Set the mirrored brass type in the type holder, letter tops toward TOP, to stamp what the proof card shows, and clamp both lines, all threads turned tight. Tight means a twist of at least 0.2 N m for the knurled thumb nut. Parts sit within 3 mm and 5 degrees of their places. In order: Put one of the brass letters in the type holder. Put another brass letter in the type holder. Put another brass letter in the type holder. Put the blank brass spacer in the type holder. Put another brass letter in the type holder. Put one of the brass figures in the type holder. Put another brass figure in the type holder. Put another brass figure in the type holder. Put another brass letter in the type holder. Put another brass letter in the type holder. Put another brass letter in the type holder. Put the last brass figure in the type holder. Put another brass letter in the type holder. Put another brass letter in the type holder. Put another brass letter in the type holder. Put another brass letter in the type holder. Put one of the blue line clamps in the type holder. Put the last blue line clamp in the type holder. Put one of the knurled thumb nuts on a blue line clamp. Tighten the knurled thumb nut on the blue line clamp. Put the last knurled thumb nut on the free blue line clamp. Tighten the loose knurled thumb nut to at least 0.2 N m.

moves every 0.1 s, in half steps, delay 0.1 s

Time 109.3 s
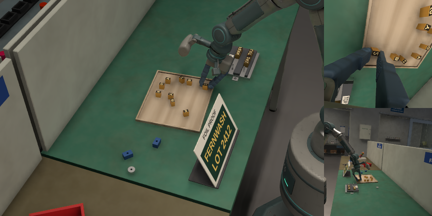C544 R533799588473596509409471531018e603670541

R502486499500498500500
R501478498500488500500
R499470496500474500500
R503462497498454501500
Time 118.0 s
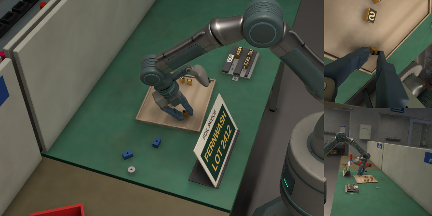C544 R519797549546588513585452523017e567689527

hold
R502498499500500500493
R502498499500500500493
hold
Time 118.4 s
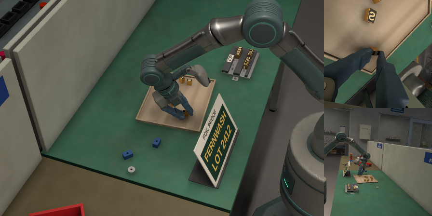C544 R519797549546588513585452523016e567689527

hold
R501486498
R504474499
R505456505500504500500
R512446515500508500500
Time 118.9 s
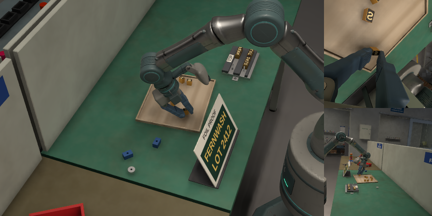C544 R519791550546588512585452522016e569688527

R529446540500514500500
R550456563500518500500
R565472586500522500500
R571486595500522500500
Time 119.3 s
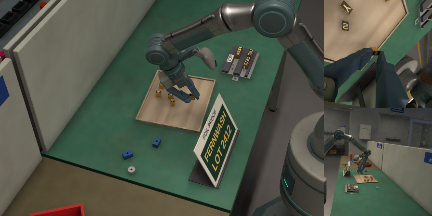C544 R528784562547588506587453512016e577682533

R575496600500522500500
R575498600502524499500
R575498600502524499500
R575498600502524499500
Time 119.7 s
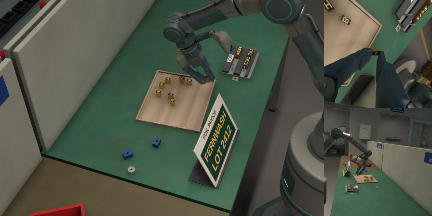C544 R543784583547588498588453497016e584680544

R575496600502524499500
R575498600501522498500
R575500600501522498500
R572502597502524499500
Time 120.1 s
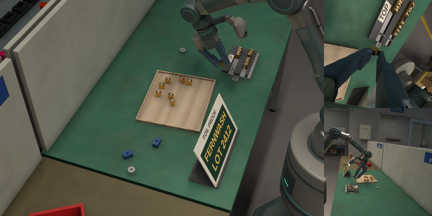C544 R558784604547588490586452482016e590682556

R562506585502522499500
R551512567502518499500
R532518543502514499500
R519516524502510499500
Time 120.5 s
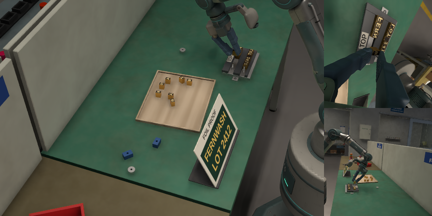C544 R569787619545588483583452470016e594686566

R508510508
hold
hold
R502504499
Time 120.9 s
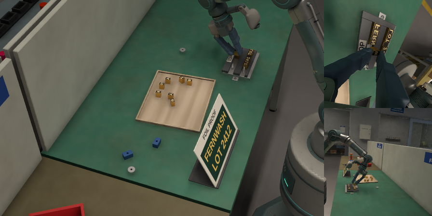C544 R570788620545588483582452468016e594687567

R502512499500502500500
R502516499
R501516498
R501514498
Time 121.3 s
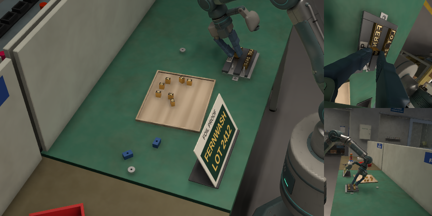C544 R570792621545588482581452467016e593688569

R502514499
R503510503
R503508503
R502504501
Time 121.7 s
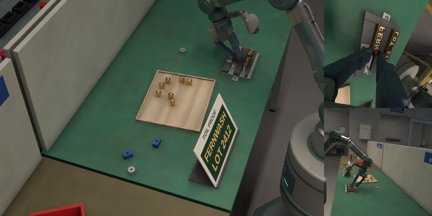C544 R570795621545588482581452467016e592689570

R502504499
hold
hold
R502500499500500500510
R502500499500500500506
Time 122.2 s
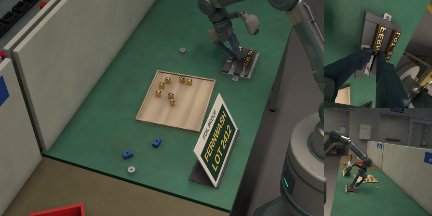C544 R570795621544588482581452467016e592689570

hold
hold
hold
hold
hold
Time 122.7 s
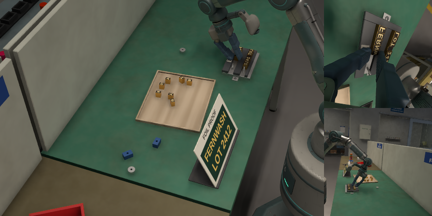C544 R570795621544588483582452467019e592689570

R502498499
R502494499
R501488498
R501480498500502500500
R499466496501512502500
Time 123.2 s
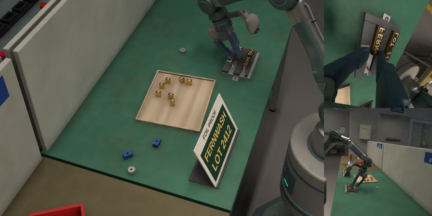C544 R570793621544588482581452467022e593689569

R492456494501528502500
R467456486501552504500
R439466475503572503500
R418478466503588503500
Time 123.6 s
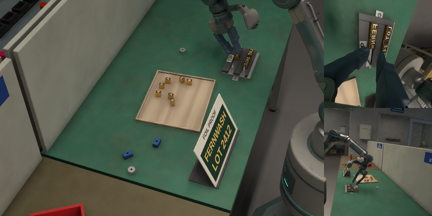C544 R565786619536589473571454446022e594688570

R411488462505596503500
R407494463505600503500
R407496461507602504500
R407498461507602502500
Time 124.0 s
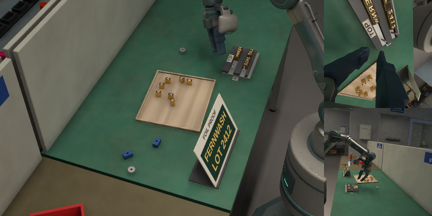C544 R547784612511591460521458412022e594688569

R407498461507600502500
R407500461506600500500
R407500461508602498500
R409500461507602496500
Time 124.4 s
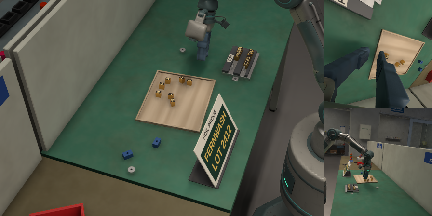C544 R527784604484593467456463418022e595682561

R409502462507600496500
R411506462505600497500
R415514463505598497500
R430524469505592495500
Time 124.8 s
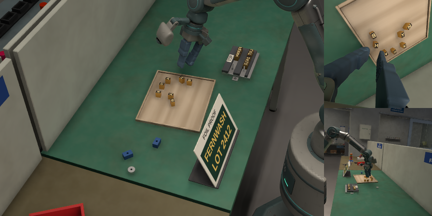C544 R508786597471595487411468467022e591679551

R444532478503584495500
R465530487501564498500
R483522492502544499500
R497512497502524499500
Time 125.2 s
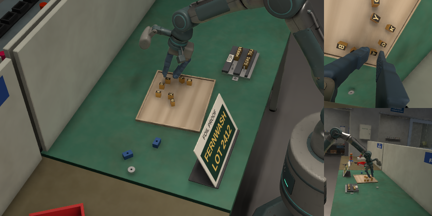C544 R498792593472596504406472517022e585681547

hold
hold
hold
hold
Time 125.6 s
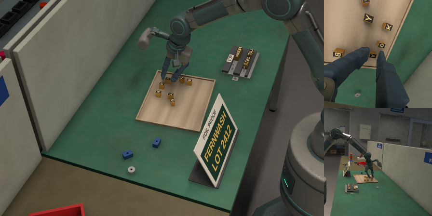C544 R498793593473596507407472523022e584681547

R498506499
R494516502
R494522502
R500518500
R505512497
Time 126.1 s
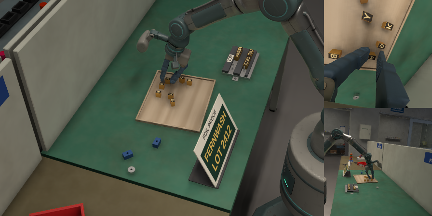C544 R496797594473596507407472523022e582684548

R507506496
hold
hold
R502496499500500500491
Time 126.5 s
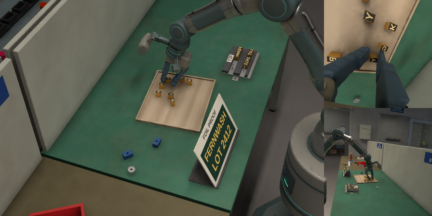C544 R497798593473596507407472523022e582684548

hold
hold
hold
hold
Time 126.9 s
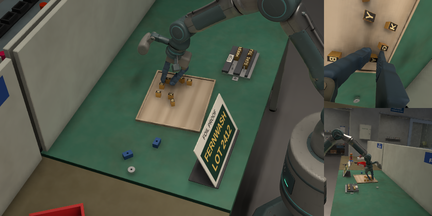C544 R497798593473596507407472523018e582684548

R501498498501500502492
hold
hold
R501486498
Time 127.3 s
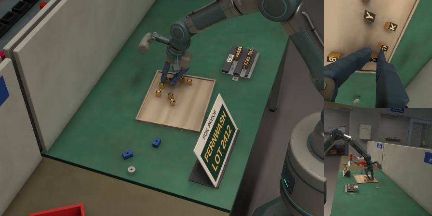C544 R497798593472596507407471523018e582683548

R502474499
R506456500500502500500
R518448505
R543446515500502500500
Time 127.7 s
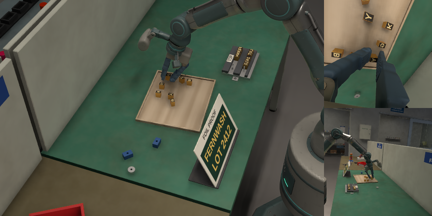C544 R498791594472596507407471524018e586681547

R573456526500504500500
R597472536500506500500
R608486541499506498500
R613494542499506498500
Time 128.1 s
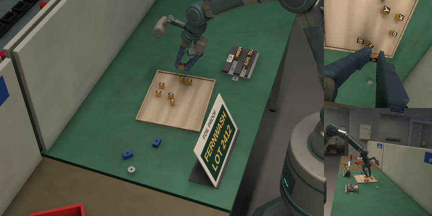C544 R516785601472596508408471527018e598674546

R615496541
R615496543501504498500
R615498543501506498500
R615500543499506498500
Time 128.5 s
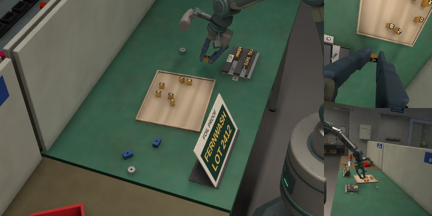C544 R543785612472596509409471531018e609670546

R611502542500506500500
R597506536500506500500
R578512529501506498500
R553518519
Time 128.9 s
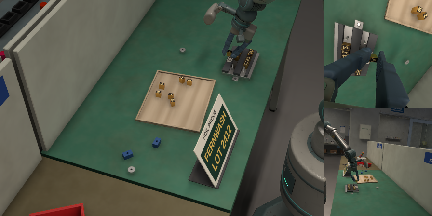C544 R561787619473596510411471534018e617668548

R530518511
R513510503
hold
hold
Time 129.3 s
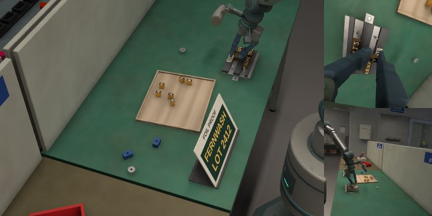C544 R564790620474596510410472534018e617669549

hold
R501504498500502500500
R502512499
R502518499
R502516499
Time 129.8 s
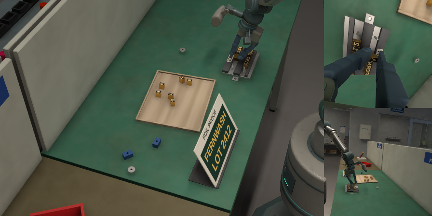C544 R564792620474596510411472535018e617669551

R501514498501502502500
R502512499
R502510501
R505508503
